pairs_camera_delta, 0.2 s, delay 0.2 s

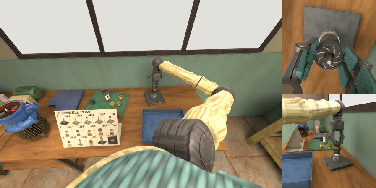R 130 -80 1017, 1 70 72, -8 -71 70, 48. Base. Head -55 45. Camera 848, -1 -70 -72

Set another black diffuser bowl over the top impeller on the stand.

position x=+1 y=+12 z=+13 rotation rx=+0.0 ry=-0.3 rz=+0.3 grip=-4 | base forward=+0 left=+0 turn_left=+0.0 | head pan=+0.1 tilt=+0.0
